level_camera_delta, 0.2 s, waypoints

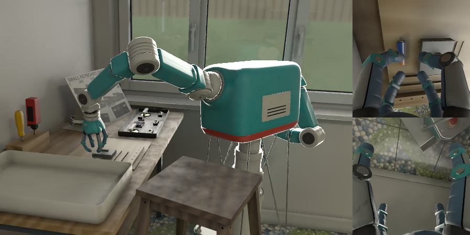R 444 738 1695, 0 100 -3, -73 2 69, 126, tips 0 -73 123, 72 0 123, 0 72 123, -72 0 123. L -301 496 1228, 2 99 15, -62 -11 78, 34, tips 0 24 123, 23 0 123, 0 -23 123, -23 0 123. Base. Camera 1291, 1 29 96, 100 -3 0

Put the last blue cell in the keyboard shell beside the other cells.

R500500500500500500500 L498501487500500500501t500500500i500500500m500500500r500500500 B500500500
